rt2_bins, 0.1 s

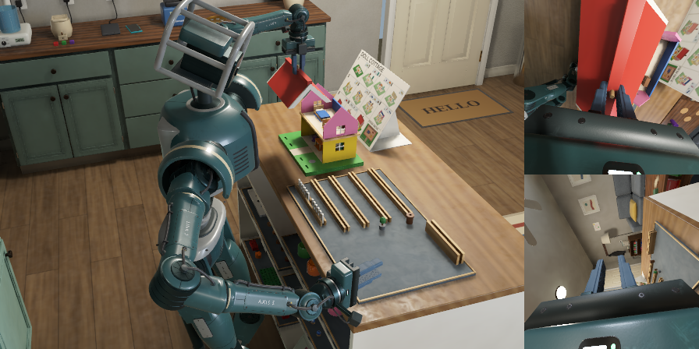R 489 -286 275, 74 68 -1, -1 0 -100, 24. L 203 663 367, 0 1 -100, 89 45 1, 17. Base. Camera 415 -1360 1213, -15 83 -54, 99 16 -2

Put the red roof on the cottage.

0 128 128 128 128 128 128 200 128 128 125 128 128 128 255 128 128 128
